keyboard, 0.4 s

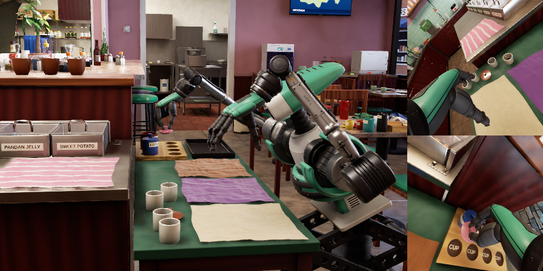R -144 301 1820, 0 100 -2, -100 0 4, 6, tips 14 34 124, 24 56 126, 6 56 125, -10 43 56, -22 42 51. L 83 237 1158, -1 100 0, 99 0 13, 96, tips 15 12 123, 21 -106 124, 4 -106 125, -13 -107 122, -28 -104 102. Base. Camera 432, 0 18 98, 100 -2 0

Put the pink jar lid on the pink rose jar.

R> a11 w71 e3 x6
